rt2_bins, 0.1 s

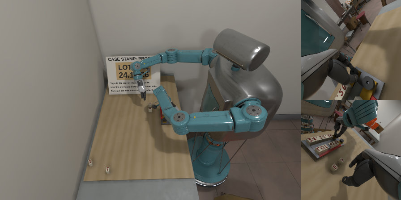R 548 -181 106, -7 -4 -100, -15 99 -3, 22, tips 15 21 124, 15 73 125, 6 43 74. L 353 -13 52, -1 0 -100, 89 -45 -1, 12, tips 15 -28 124, 15 -64 125, 6 -45 63. Base. Camera 513 650 925, -1 -70 -72, -100 3 -1

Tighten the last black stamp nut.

0 128 128 128 128 128 128 196 128 128 128 128 128 128 128 128 128 128 128 128 128 129 86 255 128 128 128 128 128 128 128 128 128 128 128 128
